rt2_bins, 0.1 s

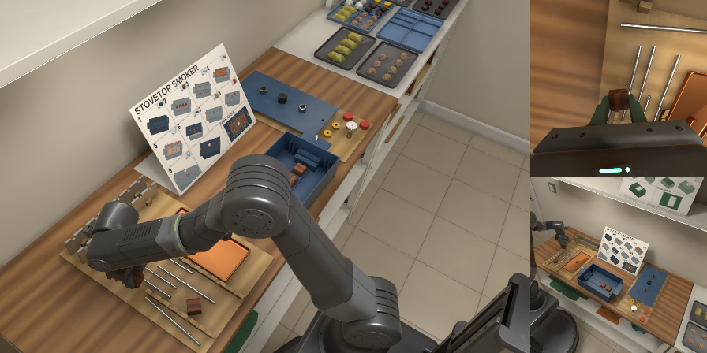R 580 188 70, 0 0 -100, 26 -96 0, 33. Base. Camera 95 477 1036, 31 -58 -75, -84 -54 7

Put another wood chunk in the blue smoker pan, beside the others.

0 127 113 134 128 128 113 255 128 128 128
